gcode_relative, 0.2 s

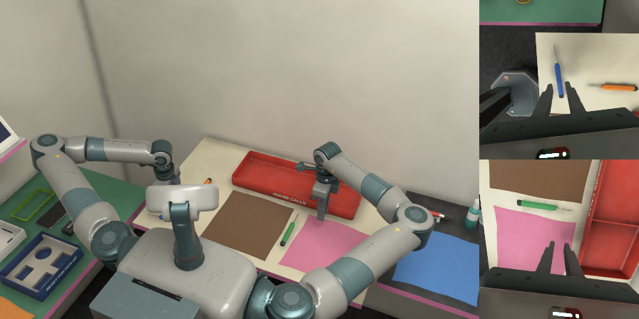R 634 -140 73, 0 0 -100, 100 0 0, 24. L 454 352 59, 0 0 -100, 99 16 0, 32. Base. Camera -528 -452 1329, 67 36 -65, 44 -90 -4

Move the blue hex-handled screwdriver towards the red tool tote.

T2 G91 G1 X-0.2 Y0.0 Z-5.1
